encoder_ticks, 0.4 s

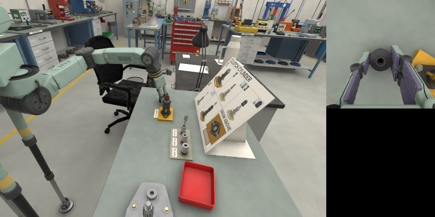R joints -58 97 79 103 95 88 -51, 793 65 32, 32 3 -95, 11 -99 0, 39. Torso joints 589. Camera 479 -664 485, 34 76 -55, 93 -36 6
1382,3154,2942,3217,3130,3045,1467,39,589

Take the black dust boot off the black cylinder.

1381,3148,2949,3221,3137,3039,1464,1,589
